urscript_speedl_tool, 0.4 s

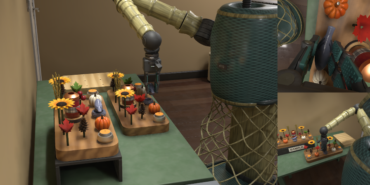R 61 617 1688, 1 100 1, -99 1 -12, 30. Camera 746, 0 35 94, 100 0 0

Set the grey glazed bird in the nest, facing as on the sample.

speedl(in_tool([-0.018, 0.028, 0.042, 0.01, 0.00, -0.24]), a=5)
rq_move(200)
